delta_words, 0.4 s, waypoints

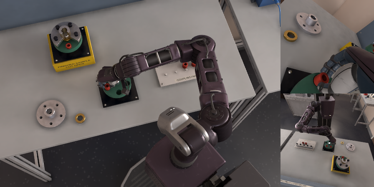R -128 1261 521, 0 100 0, -99 0 17, 15, tips 12 25 104, 20 53 105, 6 52 105, -8 36 47, -18 35 43. Base. Camera 2195, 0 93 36, 100 0 0

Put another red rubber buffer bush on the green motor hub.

R down 9 near 1 close 14t501511497i499495499m500495498r500500500l500500500 B500500500
